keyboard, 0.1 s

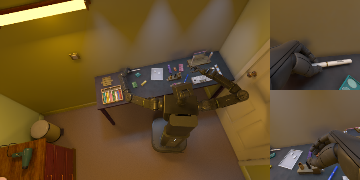R 436 1320 867, -81 58 6, 7 0 100, 14, tips 13 26 104, 20 52 105, 5 52 106, -9 33 56, -18 33 50. L -173 1566 1062, 68 70 23, 33 0 -94, 1, tips 13 -30 105, 13 -50 106, 6 -37 53, -9 -34 48, -18 -34 43. Base. Camera 1586, -8 89 45, 100 8 0

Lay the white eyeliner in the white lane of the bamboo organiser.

L> a4 r12 s8 q2 x1 thumb 0 1 0 index 0 -2 0 middle 0 0 1 ring 0 1 1 little 0 1 1
